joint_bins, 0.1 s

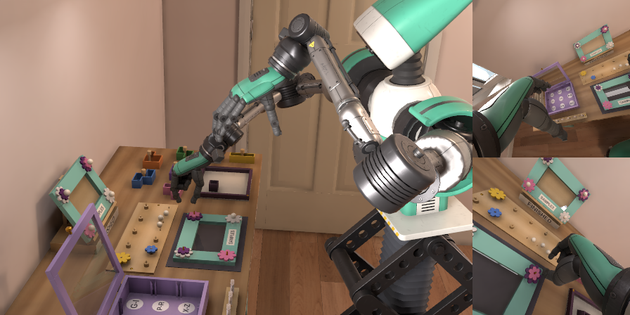R joints 63 59 -72 115 34 -72 72, 518 -213 864, 3 1 -100, 98 -19 2, 12, tips 15 28 124, 15 66 126, 7 43 74, -10 40 66, -22 39 59. L joints 109 49 -63 122 81 -105 68, 419 125 1188, 0 0 -100, -100 0 0, 96, tips 15 12 123, 21 -106 124, 4 -106 125, -13 -107 122, -28 -104 102. Torso joints 253. Camera 616 1190 1617, -15 -90 -41, -99 15 2

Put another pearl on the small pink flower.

128 123 129 115 130 136 120 32 128 128 128 128 128 128 128 128 128 128 128 128 128 128 128 128 128 128 128 128 128 128 255 128 128 128 128 128 128 128 128 128 128 128 128 128 128 128 128
